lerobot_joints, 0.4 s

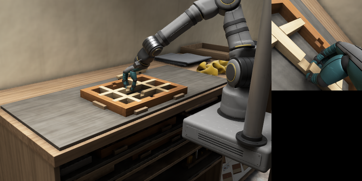R joints -147 -24 -116 121 -76 33 84, 471 161 37, -1 2 -100, 100 2 -1, 15, tips 13 24 104, 18 51 105, 3 52 105. Torso joints 481. Base. Camera -354 953 415, 67 -67 -32, -70 -71 2
{"j1.pos": -146.9, "j2.pos": -23.9, "j3.pos": -116.0, "j4.pos": 120.9, "j5.pos": -76.2, "j6.pos": 33.5, "j7.pos": 83.6, "grip.pos": 19, "thumb_x.pos": 12.9, "thumb_y.pos": 24.0, "thumb_z.pos": 104.2, "index_x.pos": 18.2, "index_y.pos": 51.5, "index_z.pos": 104.9, "middle_x.pos": 3.2, "middle_y.pos": 51.9, "middle_z.pos": 105.2, "t1.pos": 480.8, "forward.pos": 0.0, "left.pos": 0.0, "turn_left.pos": 0.0}

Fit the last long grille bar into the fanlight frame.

{"j1.pos": -146.7, "j2.pos": -23.8, "j3.pos": -115.9, "j4.pos": 121.0, "j5.pos": -76.2, "j6.pos": 33.3, "j7.pos": 83.7, "grip.pos": 28, "thumb_x.pos": 13.1, "thumb_y.pos": 20.9, "thumb_z.pos": 104.3, "index_x.pos": 18.1, "index_y.pos": 55.3, "index_z.pos": 105.2, "middle_x.pos": 3.2, "middle_y.pos": 55.9, "middle_z.pos": 105.4, "t1.pos": 480.7, "forward.pos": 0.0, "left.pos": 0.0, "turn_left.pos": 0.0}
